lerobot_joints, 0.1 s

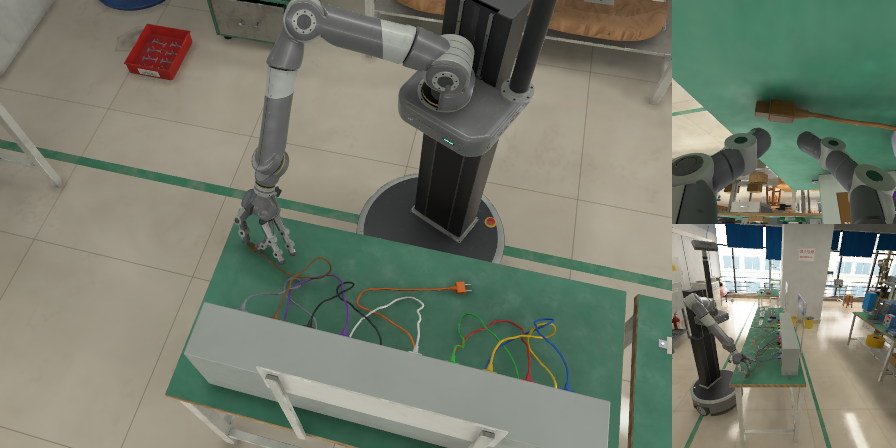R joints 63 68 36 103 -133 8 -22, 636 -258 835, 54 7 -84, -12 99 1, 25, tips 0 -25 176, 30 125 157, 0 23 178, -30 125 157. Torso joints 878. Base. Camera 1091 554 2471, -35 -35 -87, -64 77 -5
{"j1.pos": 63.1, "j2.pos": 68.0, "j3.pos": 36.5, "j4.pos": 103.3, "j5.pos": -132.9, "j6.pos": 8.3, "j7.pos": -21.7, "grip.pos": 16, "thumb_x.pos": 0.0, "thumb_y.pos": -25.0, "thumb_z.pos": 175.7, "index_x.pos": 30.3, "index_y.pos": 124.9, "index_z.pos": 156.6, "middle_x.pos": 0.0, "middle_y.pos": 23.2, "middle_z.pos": 178.0, "ring_x.pos": -30.3, "ring_y.pos": 124.8, "ring_z.pos": 156.9, "t1.pos": 877.8, "forward.pos": 0.0, "left.pos": 0.0, "turn_left.pos": 0.0}

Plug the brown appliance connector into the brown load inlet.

{"j1.pos": 67.2, "j2.pos": 72.0, "j3.pos": 45.3, "j4.pos": 107.1, "j5.pos": -140.3, "j6.pos": 27.3, "j7.pos": -15.7, "grip.pos": 16, "thumb_x.pos": 0.0, "thumb_y.pos": -25.3, "thumb_z.pos": 175.8, "index_x.pos": 30.3, "index_y.pos": 125.7, "index_z.pos": 156.6, "middle_x.pos": 0.0, "middle_y.pos": 22.6, "middle_z.pos": 178.1, "ring_x.pos": -30.3, "ring_y.pos": 124.7, "ring_z.pos": 156.4, "t1.pos": 877.8, "forward.pos": 0.0, "left.pos": 0.0, "turn_left.pos": 0.0}
